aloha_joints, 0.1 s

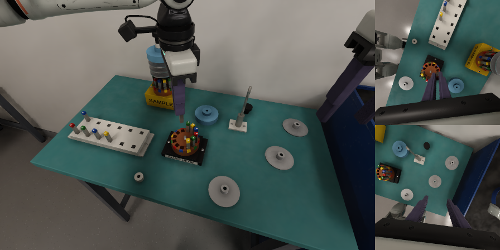R joints 113 57 -87 108 109 -107 54, 404 -269 228, 0 0 -100, 0 -100 0, 60. L joints 108 18 -99 85 107 -88 -5, 482 56 147, 0 0 -100, 94 34 0, 9. Torso joints 346. Base. Head 5 49. Camera 148 6 463, 66 5 -75, 8 -100 0
[1.882, 0.315, -1.733, 1.475, 1.872, -1.543, -0.089, 0.07, 1.973, 0.986, -1.527, 1.879, 1.908, -1.864, 0.947, 0.47, 0.346, 0.000, 0.000, 0.000, 0.081, 0.849]

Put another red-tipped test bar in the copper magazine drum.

[1.835, 0.315, -1.749, 1.497, 1.827, -1.500, -0.093, 0.00, 1.973, 0.987, -1.526, 1.880, 1.909, -1.864, 0.947, 0.47, 0.346, 0.000, 0.000, 0.000, 0.081, 0.849]
